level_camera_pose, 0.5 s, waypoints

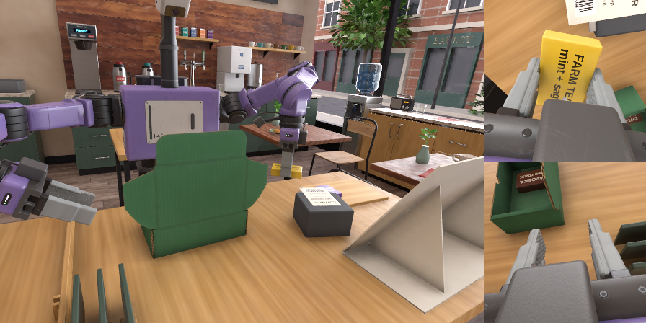R -262 247 451, 76 50 41, 48 0 -88, 52. L 140 271 771, 1 100 0, -21 1 -98, 54. Base. Camera 401, 2 31 95, 100 -5 0
R435562363576550541548500412052 L535568443501600500479501402054 B500500500

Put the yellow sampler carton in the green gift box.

L486571416500600500428500431051
